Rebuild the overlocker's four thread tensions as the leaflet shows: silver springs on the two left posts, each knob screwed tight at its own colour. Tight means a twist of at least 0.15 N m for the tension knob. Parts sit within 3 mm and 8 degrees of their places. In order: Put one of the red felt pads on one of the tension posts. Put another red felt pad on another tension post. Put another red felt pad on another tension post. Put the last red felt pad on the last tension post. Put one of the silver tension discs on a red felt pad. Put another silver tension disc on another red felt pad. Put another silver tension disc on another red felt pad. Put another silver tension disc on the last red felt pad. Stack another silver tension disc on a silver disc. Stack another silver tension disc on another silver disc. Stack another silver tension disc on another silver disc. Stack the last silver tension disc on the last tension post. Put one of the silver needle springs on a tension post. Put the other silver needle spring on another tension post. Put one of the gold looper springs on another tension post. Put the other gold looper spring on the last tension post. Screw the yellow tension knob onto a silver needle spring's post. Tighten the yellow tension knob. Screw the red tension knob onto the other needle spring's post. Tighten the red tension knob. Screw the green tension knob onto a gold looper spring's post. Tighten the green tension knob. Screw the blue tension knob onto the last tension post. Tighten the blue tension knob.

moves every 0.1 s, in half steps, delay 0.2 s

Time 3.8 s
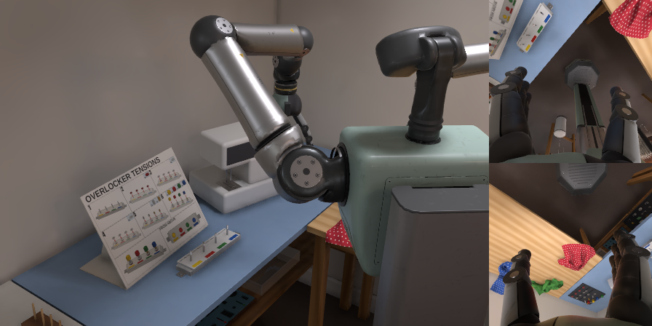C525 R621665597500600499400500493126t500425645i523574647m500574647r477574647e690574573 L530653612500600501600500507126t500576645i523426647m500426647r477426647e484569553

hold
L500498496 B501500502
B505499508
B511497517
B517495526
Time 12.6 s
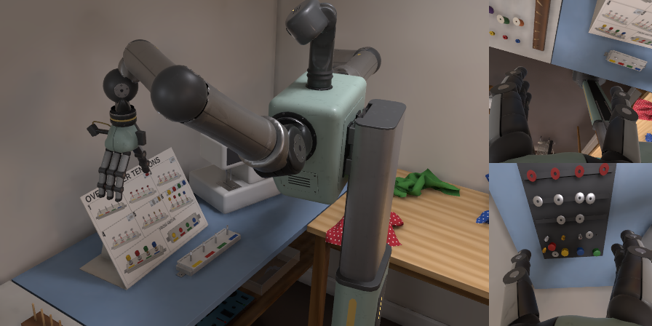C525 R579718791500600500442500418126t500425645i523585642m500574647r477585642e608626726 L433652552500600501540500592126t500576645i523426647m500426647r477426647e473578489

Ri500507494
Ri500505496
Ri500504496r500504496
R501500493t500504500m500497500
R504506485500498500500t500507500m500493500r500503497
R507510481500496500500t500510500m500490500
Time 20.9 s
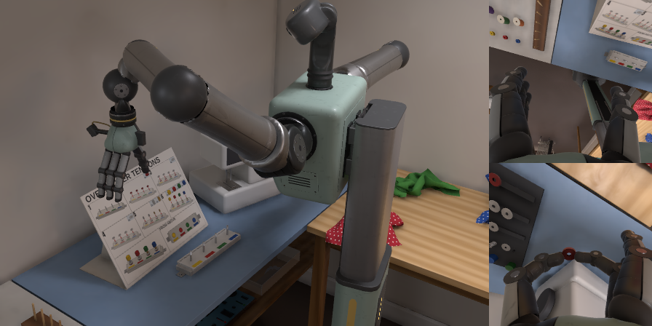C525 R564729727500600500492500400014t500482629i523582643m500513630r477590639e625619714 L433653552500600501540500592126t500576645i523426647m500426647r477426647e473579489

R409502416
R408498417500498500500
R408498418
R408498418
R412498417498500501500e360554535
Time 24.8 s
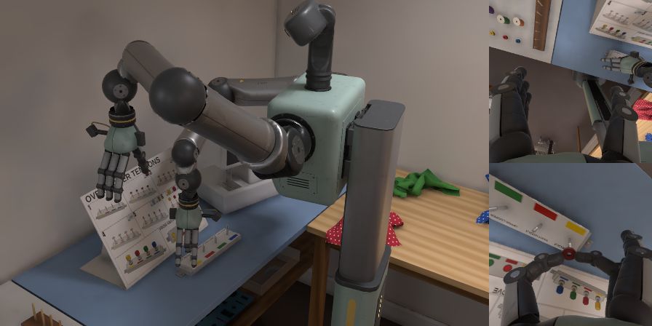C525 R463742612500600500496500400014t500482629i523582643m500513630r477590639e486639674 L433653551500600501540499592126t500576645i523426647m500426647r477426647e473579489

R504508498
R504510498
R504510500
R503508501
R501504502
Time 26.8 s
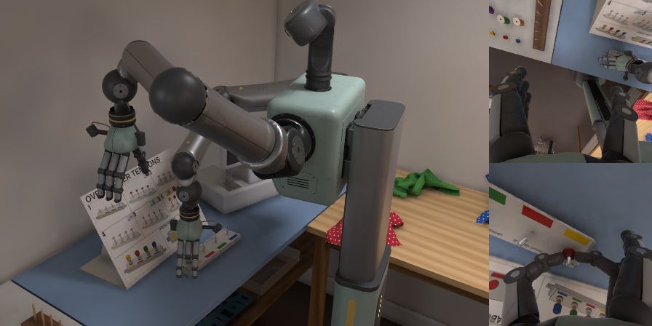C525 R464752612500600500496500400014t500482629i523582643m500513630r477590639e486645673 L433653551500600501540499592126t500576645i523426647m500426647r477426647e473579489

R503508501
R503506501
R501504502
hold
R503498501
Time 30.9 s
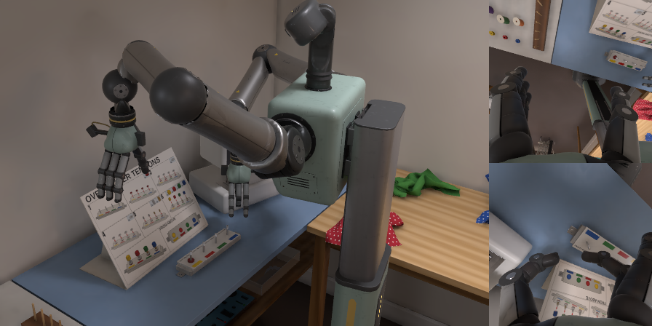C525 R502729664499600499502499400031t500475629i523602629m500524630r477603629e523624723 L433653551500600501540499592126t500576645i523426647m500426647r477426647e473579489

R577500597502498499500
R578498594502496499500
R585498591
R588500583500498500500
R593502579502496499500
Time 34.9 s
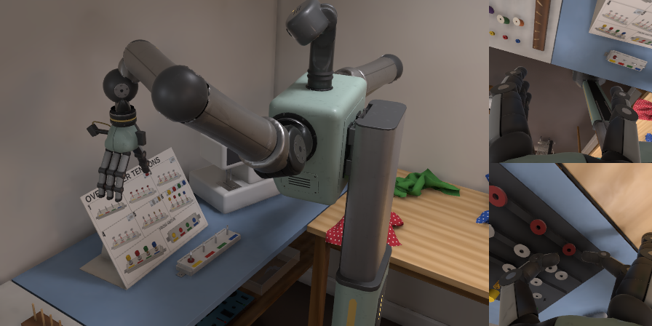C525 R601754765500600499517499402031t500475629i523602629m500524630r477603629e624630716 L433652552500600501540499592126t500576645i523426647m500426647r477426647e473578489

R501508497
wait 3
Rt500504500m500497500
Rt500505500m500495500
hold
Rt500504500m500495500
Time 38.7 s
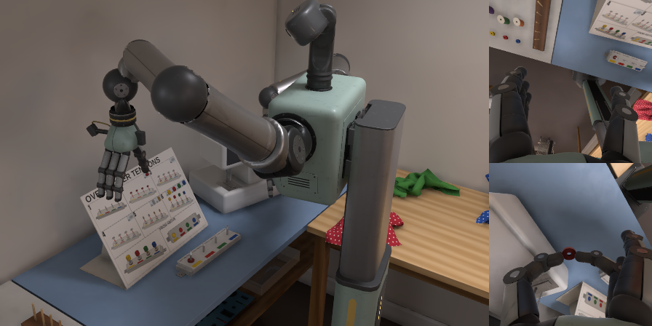C525 R523729691500600500527500404015t500481629i523582643m500514631r477584642e570636736 L433653552500600501540500592126t500576645i523426647m500426647r477426647e473578489

R425498398500498500500e315458458
R426500395500496500500e328472439
R426504395e351494427
R427510397498498501500e374506421
R430518398498496501500e384498408
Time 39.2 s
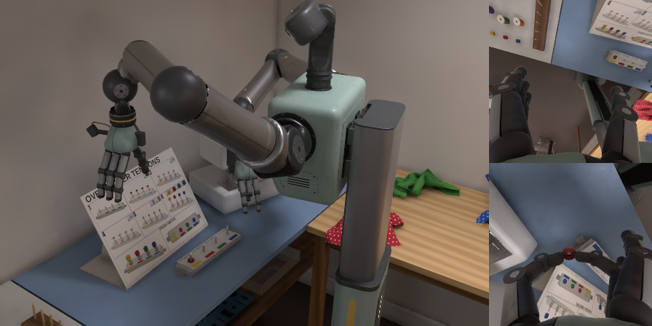C525 R501729663500600501530501405015t500481629i523582643m500514631r477584642e522629722 L433653551500600501540499592126t500576645i523426647m500426647r477426647e473578489

R428522399e395498403
R431522404498496501500e418514405
R437522410e434520411
R448524424e451520426
R459526444499498503500e467526442
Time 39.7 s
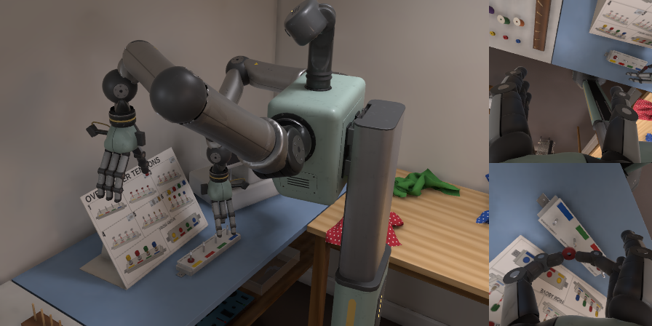C525 R483734638500600500532500405015t500481629i523582643m500514631r477584642e499630701 L433653551500600501540499592126t500576645i523426647m500426647r477426647e473578489

R475524465
R491524484
R499518498
hold
R503500501m500494496r500499500
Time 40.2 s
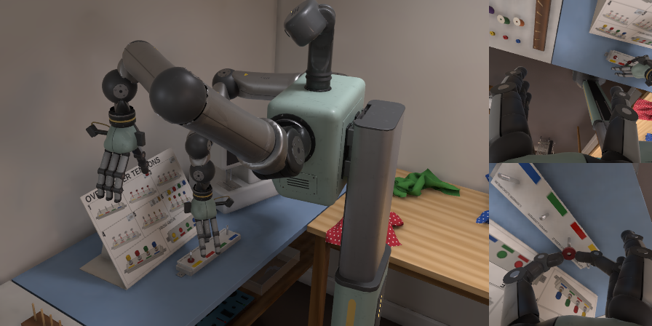C525 R473742624500600500533500406015t500481629i523583643m500514631r477584642e490636687 L433653551500600501540499592126t500576645i523426647m500426647r477426647e473579489

hold
Rr500498501
hold
hold
R504498505
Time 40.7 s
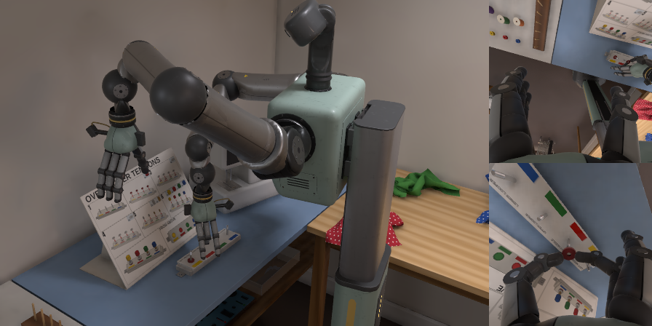C525 R473743624500600500533500406016t500481629i523583643m500514630r477583643e490637687 L433653551500600501540499592126t500576645i523426647m500426647r477426647e473579489

hold
R503500503
hold
hold
R503498501
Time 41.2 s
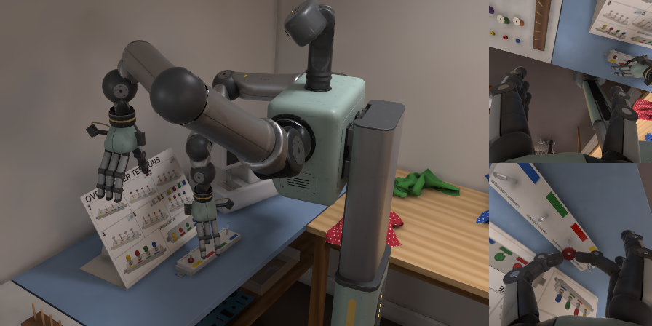C525 R473743624500600500533500406016t500481629i523583643m500514630r477582643e491637687 L433653551500600501540499592126t500576645i523426647m500426647r477426647e473579489

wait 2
R503500501
R502502499
R502506499
R503506501
R503506501
R503504501
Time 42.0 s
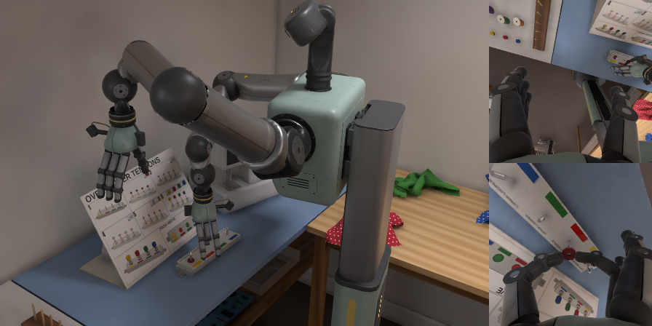C525 R473744624500600500533500406016t500481629i523583643m500514630r477582643e491638687 L433653551500600501540499592126t500576645i523426647m500426647r477426647e473579489

R503504501
R503504501
R502506499
R502508499
R503508501
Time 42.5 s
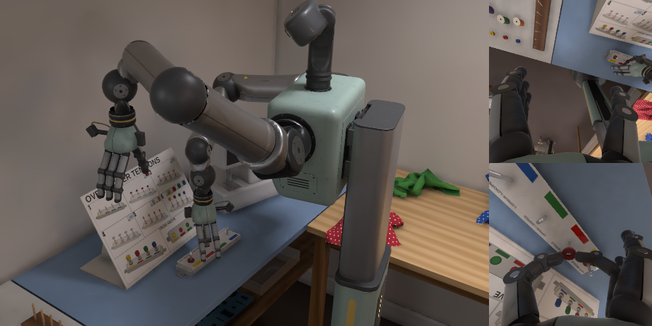C525 R473746624500600500533500406016t500481629i523583643m500514630r477582643e491639687 L433653551500600501540499592126t500576645i523426647m500426647r477426647e473579489

R503508501
R503510501
R503510501
R503508503
R503508501
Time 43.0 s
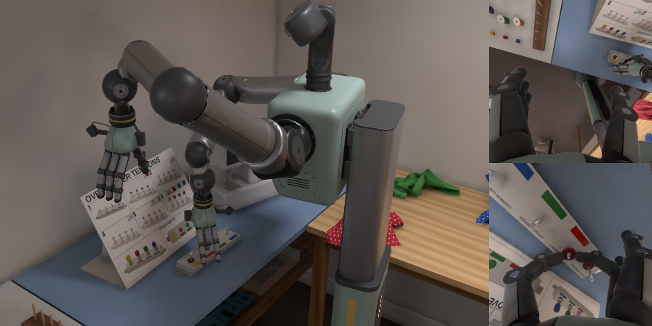C525 R473749624500600500533500406016t500481629i523583643m500514630r477582643e491641686 L433653551500600501540499592126t500576645i523426647m500426647r477426647e473579489

R503510501
R503510501
R501508502
R503508501
R503508501
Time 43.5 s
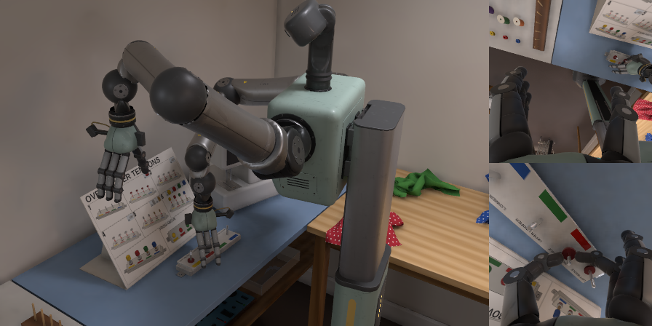C525 R473752624500600500533500406016t500481629i523583643m500514630r477582643e491643686 L433653551500600501540499592126t500576645i523426647m500426647r477426647e473579489

R503510501
R503508501
R503506501
hold
hold
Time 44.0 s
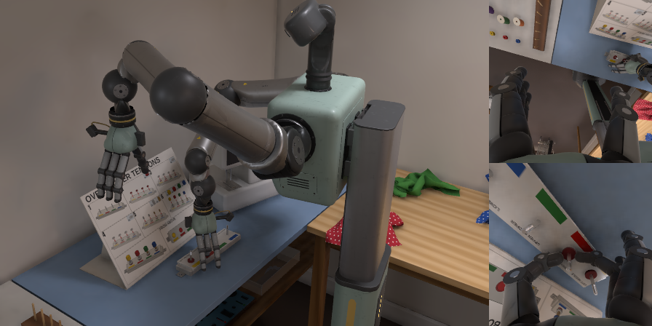C525 R473754624500600500533500406016t500481629i523583643m500514630r477582643e491644685 L433653551500600501540499592126t500576645i523426647m500426647r477426647e473579489

hold
Rt500502499m500497499
Rt500500499m500499500
Rt500499500m500501500
hold
Rt500498500m500502500
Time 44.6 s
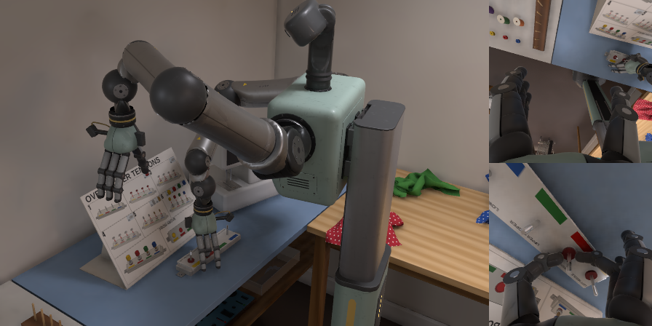C525 R473754624500600500533500406016t500481629i523583643m500514630r477582643e491645685 L433653551500600501540499592126t500576645i523426647m500426647r477426647e473579489

Rt500496500i500508495m500505500r500508495
Rt500493500i500514491m500508500r500514492
Rt500496500i500516490r500513491
Ri500512492m500505500r500512491
Ri500507494r500508493
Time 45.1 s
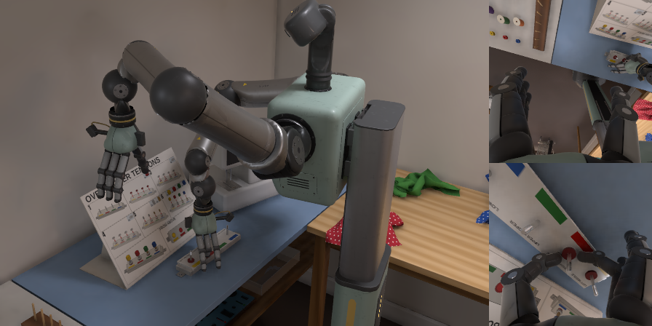C525 R473754624500600500533500406024t500477629i523589639m500518630r477588640e491645685 L433653551500600501540499592126t500576645i523426647m500426647r477426647e473579489

Ri500503497r500507495
Ri500502498
Ri500502498
R503496501
R503486501
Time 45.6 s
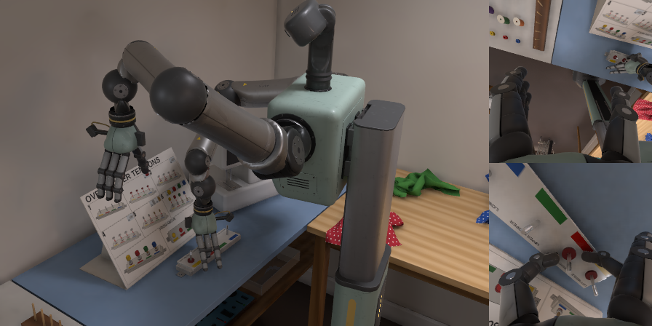C525 R473754624500600500533500406031t500475629i523599632m500523630r477602629e491645685 L433653551500600501540499592126t500576645i523426647m500426647r477426647e473579489

R503470501
R508446507i500503498
R517420519e506444524
R532420542i500504496
R554442570i500503497
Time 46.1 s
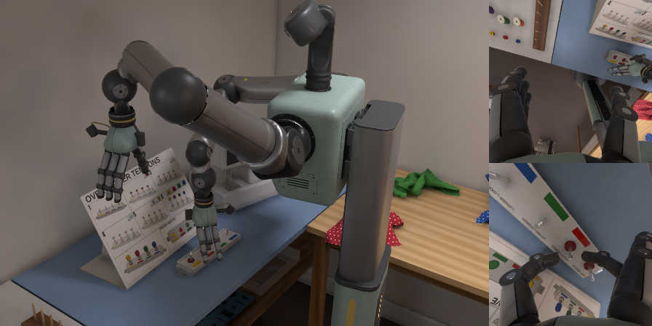C525 R474743626499600500533500406031t500475629i523599632m500523630r477602629e492637689 L433653551500600501540499592126t500576645i523426647m500426647r477426647e473578489

R570462591
R572470597
R572476597e582474584
R572480597e593476581
R572484597e608482579
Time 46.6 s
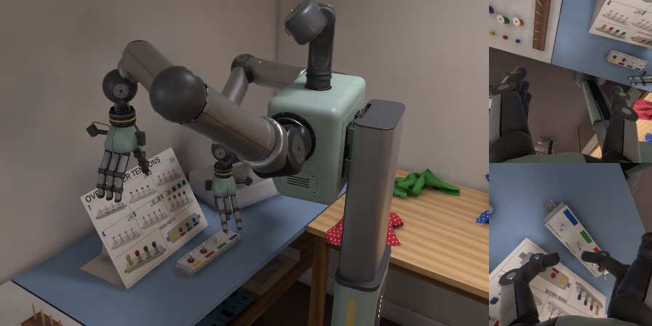C525 R491731650499600499533500406031t500475629i523602629m500523630r477602629e510627713 L433653552500600501540499592126t500576645i523426647m500426647r477426647e473579489

R575488598
R576494600
R574498601502500499500
R574500596
R578500594e659510523
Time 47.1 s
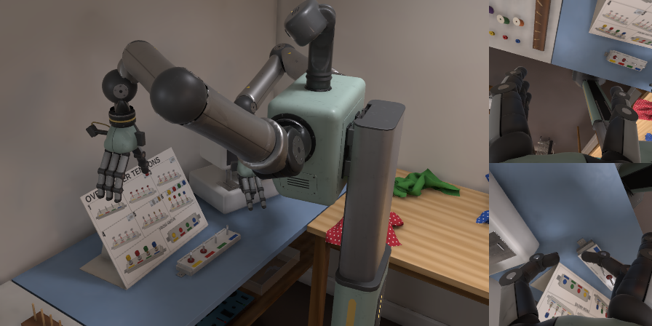C525 R509729674499600499534499406031t500475629i523602629m500523630r477602629e538625730 L433653551500600501540499592126t500576645i523426647m500426647r477426647e473579489

R583500592e667514506
R587500586
R591500580
R594500576
R595500574e638514440
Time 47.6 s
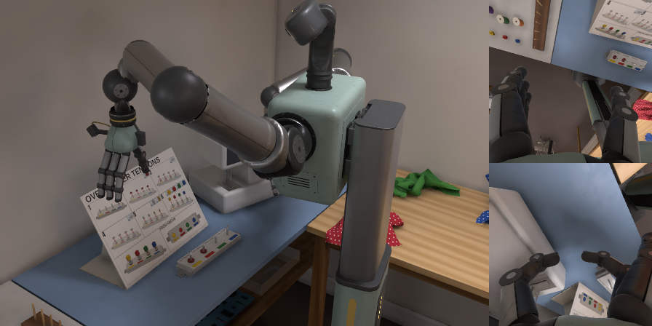C525 R531729699499600499534499406031t500475629i523602629m500523630r477602629e585630734 L433653552500600501540499592126t500576645i523426647m500426647r477426647e473579489

R595500575e613484438
R595498580e590466442
R590496582
R586498584502500499500
R585500587
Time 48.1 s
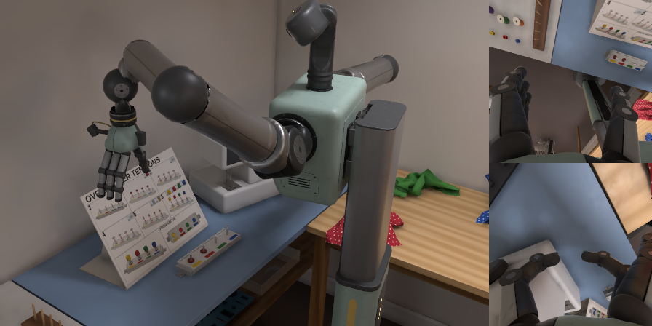C525 R559729723499600499534499406031t500475629i523602629m500523630r477602629e626629715 L433652552500600501540499592126t500576645i523426647m500426647r477426647e473579489

R585506587e532496468
R585510587e522498477
R585516587e510498489
R583524583e502500499
R582528584e493500510
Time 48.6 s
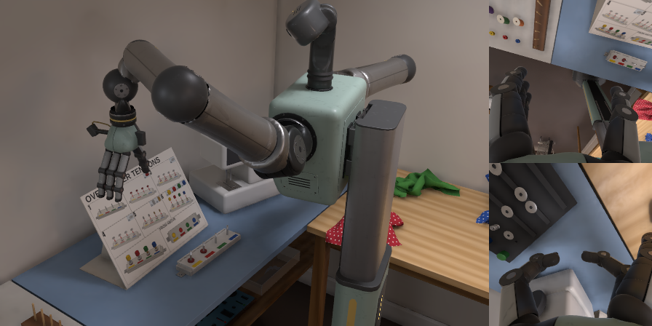C525 R582731747499600499533499406031t500475629i523602629m500523630r477602629e633627707 L433652552500600501540499592126t500576645i523426647m500426647r477426647e473578489

R581528582e484502518
R581530582e477504526
R579532578e468510532
R564538565e463516534
R544546544
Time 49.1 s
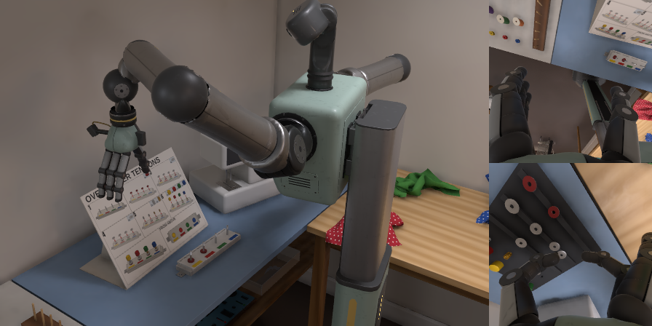C525 R602739768499600499533499406031t500475629i523602629m500523630r477602629e630628711 L433653552500600501540499592126t500576645i523426647m500426647r477426647e473579489

R523544522
R510534507
R504520498
R501506497502500499500
hold
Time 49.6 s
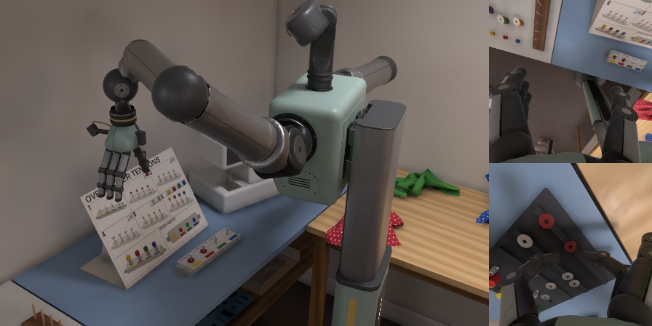C525 R610750777499600499533499406031t500475629i523602629m500523630r477602629e621632719 L433652552500600501540499592126t500576645i523426647m500426647r477426647e473579489

hold
R501498497
hold
R500498496
R499496494
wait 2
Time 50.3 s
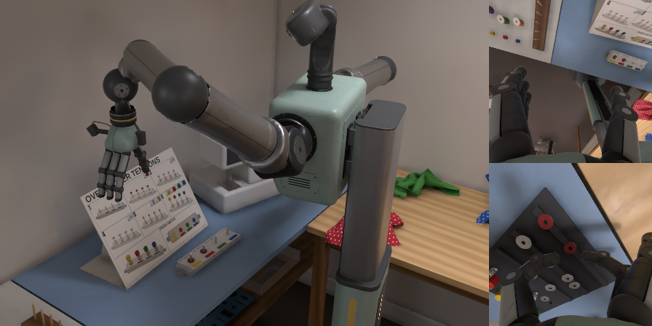C525 R610751777500600500533500406031t500475629i523602629m500523630r477602629e620632719 L433652552500600501540500592126t500576645i523426647m500426647r477426647e473579489

hold
R501498497
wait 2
R501506497
R501516497
R501520497500498500500
R502518499
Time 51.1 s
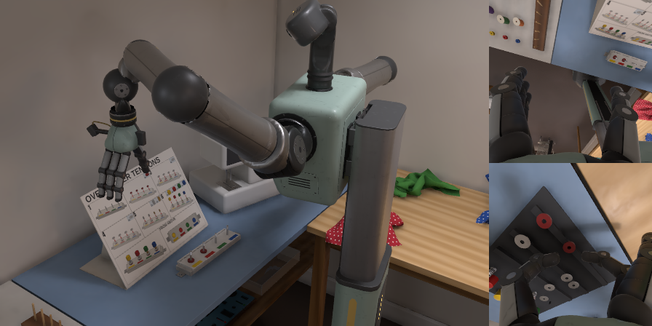C525 R610752776500600500533500406031t500475629i523602629m500523630r477602629e621632719 L433652552500600501540499592126t500576645i523426647m500426647r477426647e473579489

R502512499
R501508497
hold
hold
hold
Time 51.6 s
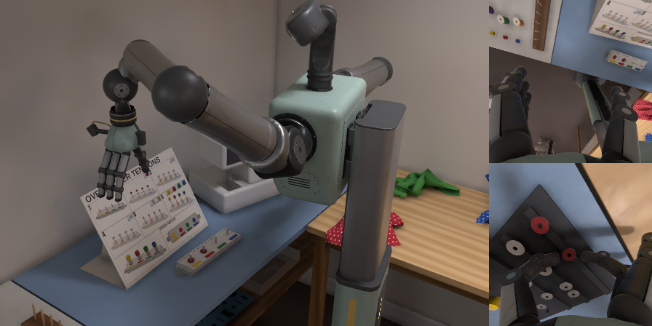C525 R610756777500600499534500406031t500475629i523602629m500523630r477602629e618633721 L433652552500600501540500592126t500576645i523426647m500426647r477426647e473579489

Rt500504500m500497500
Rt500505500m500495500
hold
Rt500503500m500495500
Rt500503500m500495500
Rm500495500
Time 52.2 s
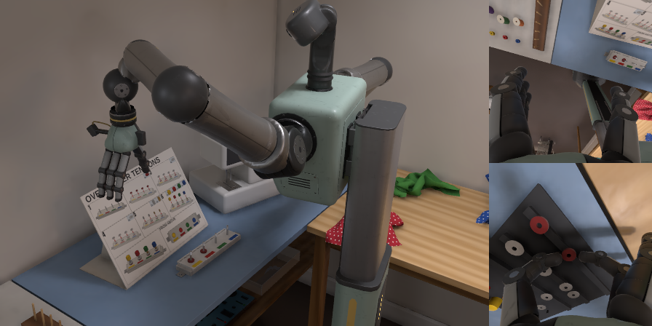C525 R610756776500600500534500406022t500479629i523602629m500519630r477602629e618633721 L433652552500600501540500592126t500576645i523426647m500426647r477426647e473579489

Rt500503500m500495500
Rt500504500m500495500
Rt500500499i500500501m500498499
Rt500502498i500495504m500495497r500497503
R501498497i500494505r500494505
